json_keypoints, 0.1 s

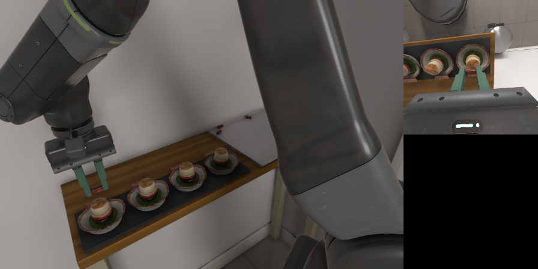R 534 95 106, -1 -1 -100, 37 93 -1, 23. Base. Camera 104 265 443, 54 -68 -49, -80 -60 -6
{"arm": {"points": [534.7, 95.9, 226.3, 525.9, 75.1, 106.6, 541.5, 115.0, 106.1]}, "base": [0.0, 0.0, 0.000]}

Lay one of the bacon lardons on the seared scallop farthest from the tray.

{"arm": {"points": [536.0, 100.9, 222.5, 528.7, 81.1, 102.5, 543.1, 120.5, 102.5]}}
